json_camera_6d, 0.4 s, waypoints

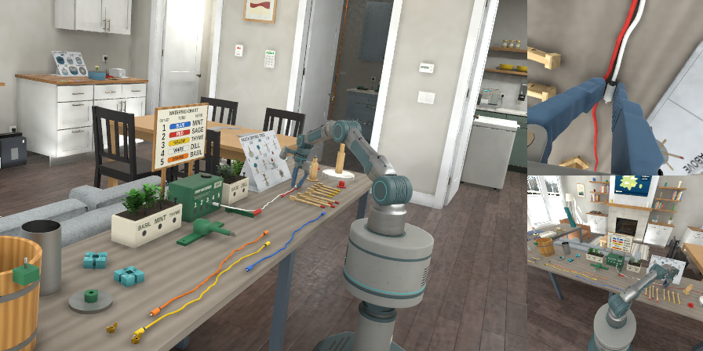R 168 50 2732, -22 93 29, -90 -31 29, 18. Base. Camera 743, 11 -96 -25
{"arm": {"position": [0.168, 0.050, 2.732], "rotation": [-0.364, 0.199, -0.910, -0.904, -0.309, 0.294], "gripper": 0.018}, "base": [0.000, 0.000, 0.000]}

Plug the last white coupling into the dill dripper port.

{"arm": {"position": [0.165, 0.061, 2.735], "rotation": [-0.378, 0.199, -0.904, -0.899, -0.313, 0.307], "gripper": 0.018}, "base": [0.000, -0.001, 0.000]}
